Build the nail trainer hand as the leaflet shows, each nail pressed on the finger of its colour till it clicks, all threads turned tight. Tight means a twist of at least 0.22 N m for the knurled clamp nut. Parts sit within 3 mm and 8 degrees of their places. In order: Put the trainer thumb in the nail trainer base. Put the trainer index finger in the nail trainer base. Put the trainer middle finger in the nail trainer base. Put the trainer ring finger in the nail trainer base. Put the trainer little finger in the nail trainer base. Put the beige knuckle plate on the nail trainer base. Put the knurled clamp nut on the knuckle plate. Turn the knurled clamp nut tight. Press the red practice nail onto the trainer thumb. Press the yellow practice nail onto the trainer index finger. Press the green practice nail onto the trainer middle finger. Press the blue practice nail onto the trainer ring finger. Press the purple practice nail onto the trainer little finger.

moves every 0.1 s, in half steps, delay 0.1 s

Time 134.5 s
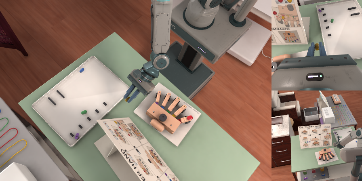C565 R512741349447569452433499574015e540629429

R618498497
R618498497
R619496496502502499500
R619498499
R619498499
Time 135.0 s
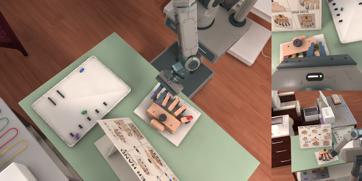C565 R542741349446569452433499574015e551626420

R618498497
R615500497
R606504498
R582512499
R553518498
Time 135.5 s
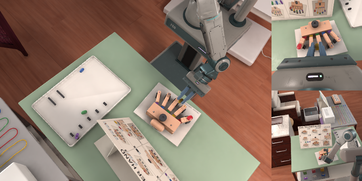C565 R570740349446570453433499575015e563627409

R523516498
R507510500
R500506500
R500506500
hold
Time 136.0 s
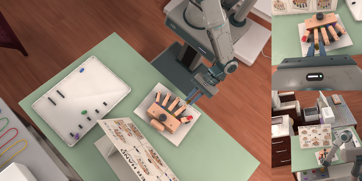C565 R577743349446570453433499575015e566630403

hold
hold
R491502492
R484506485501500502500
R478508481
R482508483
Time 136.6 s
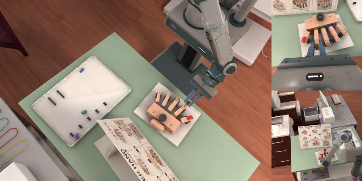C565 R576744347446570453433499575015e565631402

R489508488
R495510496
R499512498e491514492
R500512500
R500514500
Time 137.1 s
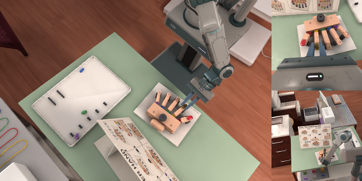C565 R573746345446569453433498575015e563634401

R500520500
R500522500
R498524501
hold
hold
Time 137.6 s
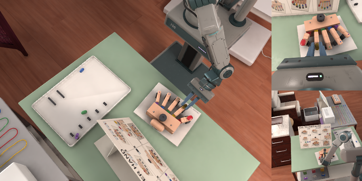C565 R574747345445568452433499575015e563635400

R498512501
R500502500
R500496500
R500490500
hold
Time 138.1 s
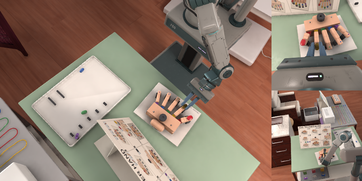C565 R574747345446569453433498575015e563634401

R500494500
hold
hold
R500494500498500501510
R500494500498500501506
hold
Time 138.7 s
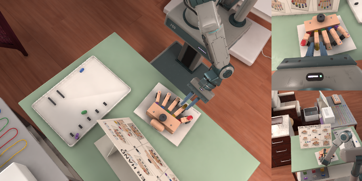C565 R573746344446570453433499575026e563633402

hold
hold
hold
R497478502500500500508
R487458502
R452456506502504499500
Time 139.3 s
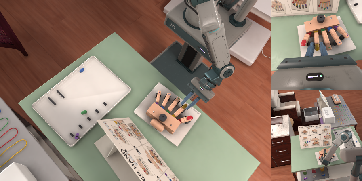C565 R573745345446569453433498575028e563632402

R414476512502506496500
R385492513502508496500
R379500515502510496500
R381502514504510495500e454498545
R378502511504512495500e454502542
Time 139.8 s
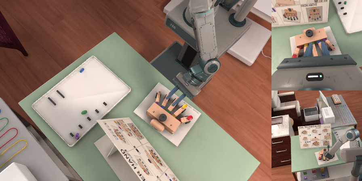C565 R553739347445571457437499578029e557625415

R376502511504512495500
R379502508504512495500
R379502505504512495500
R380502503502514493500
R379502498502514493500
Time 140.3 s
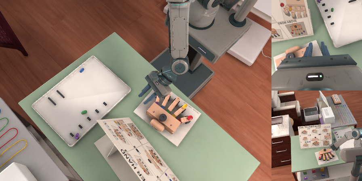C565 R523739349444576465446499584029e547626424

R380502493504512495500
R379502488504512495500
R381502484502512493500e456542501
R381502481501512494500e451550502
R383504480502510496500
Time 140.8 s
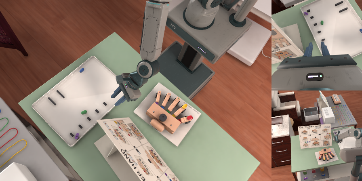C565 R493740347446580474456499590029e538634425

R389512478500508497500
R400524480500506497500
R430536487
R464538492
R490528497
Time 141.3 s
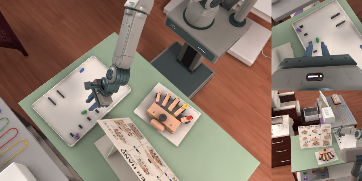C565 R467745342447582479462499592029e527649423

R499516498
hold
R502504499
hold
hold
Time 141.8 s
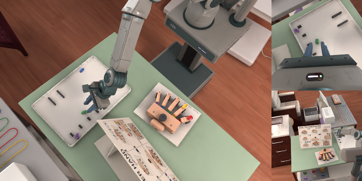C565 R466749341447582479462499592029e526652422

hold
R486510495
R473522490502500499500
R467536490
R473538490
R485534494501502502500
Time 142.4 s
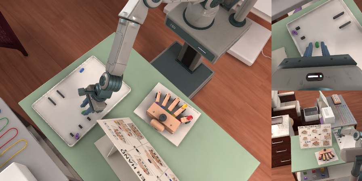C565 R461754340447582479462498592029e524658420

R493526498
R500516500
hold
hold
hold
R500500500500500500486
